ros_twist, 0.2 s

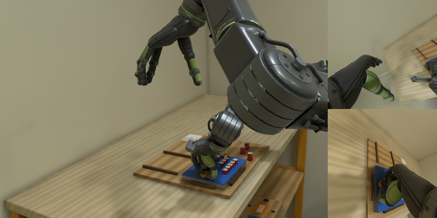R 439 44 38, -3 -14 -99, 80 -60 6, 9, tips 15 29 106, 18 64 109, 6 44 66, -10 40 58, -21 40 53. L 442 254 369, 0 0 -100, -100 0 0, 96, tips 15 12 123, 21 -106 124, 4 -106 125, -13 -107 122, -28 -104 102. Base. Camera 147 936 515, 40 -87 -27, -91 -41 -5

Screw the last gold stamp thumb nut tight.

right_twist: {linear: {x: -0.001, y: -0.002, z: 0.000}, angular: {x: -0.02, y: -0.20, z: -1.35}}
right_gripper: {position: 0.000}
right_thumb: {thumb_x: -0.007, thumb_y: -0.022, thumb_z: 0.013}
right_index: {index_x: -0.009, index_y: 0.034, index_z: 0.022}
right_middle: {middle_x: 0.000, middle_y: 0.000, middle_z: 0.000}
right_ring: {ring_x: 0.000, ring_y: 0.000, ring_z: 0.000}
right_little: {little_x: 0.000, little_y: 0.000, little_z: 0.000}
left_twist: {linear: {x: 0.000, y: 0.000, z: 0.000}, angular: {x: 0.00, y: 0.00, z: 0.00}}
left_gripper: {position: 0.096}
left_thumb: {thumb_x: 0.000, thumb_y: 0.000, thumb_z: 0.000}
left_index: {index_x: 0.000, index_y: 0.000, index_z: 0.000}
left_middle: {middle_x: 0.000, middle_y: 0.000, middle_z: 0.000}
left_ring: {ring_x: 0.000, ring_y: 0.000, ring_z: 0.000}
left_little: {little_x: 0.000, little_y: 0.000, little_z: 0.000}
cmd_vel: {linear: {x: 0.000, y: 0.000}, angular: {z: 0.00}}
